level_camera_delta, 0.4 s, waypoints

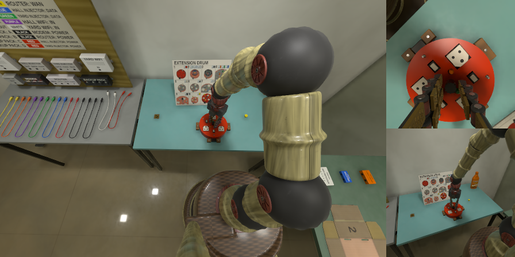R 120 795 447, 1 100 0, -77 1 64, 28. Base. Camera 856, 0 89 45, 100 0 0

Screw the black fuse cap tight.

R500500500500578500483 B500500500
